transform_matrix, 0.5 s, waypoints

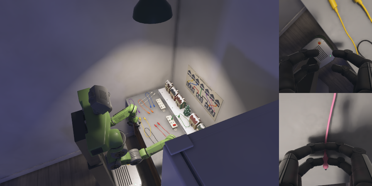R 481 -204 18, 0 0 -100, -13 -99 0, 0, tips 18 -5 130, 18 6 130, -18 10 129, -18 -11 129. L 302 189 51, -1 0 -100, 77 -64 0, 25, tips 19 21 131, 18 -21 131, -18 -21 131, -18 21 131. Base. Camera 81 -814 1532, 20 67 -71, 93 -35 -7
right matrix: 0.991 -0.133 -0.003 0.481 -0.133 -0.991 0.002 -0.204 -0.003 -0.001 -1.000 0.018; gripper: 0.000; thumb: 0.018 -0.005 0.130; index: 0.018 0.006 0.130; middle: -0.018 0.010 0.129; ring: -0.018 -0.011 0.129
left matrix: 0.639 0.770 -0.005 0.302 0.770 -0.639 0.000 0.189 -0.003 -0.004 -1.000 0.051; gripper: 0.025; thumb: 0.019 0.021 0.131; index: 0.018 -0.021 0.131; middle: -0.018 -0.021 0.131; ring: -0.018 0.021 0.131
base: 0.000 0.000 0.000

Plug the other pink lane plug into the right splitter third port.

right matrix: 0.944 -0.280 0.173 0.529 -0.274 -0.960 -0.056 -0.208 0.182 0.005 -0.983 0.123; thumb: 0.018 0.012 0.116; index: 0.018 -0.022 0.107; middle: -0.018 -0.015 0.110; ring: -0.018 0.015 0.110
left middle: -0.018 -0.022 0.131
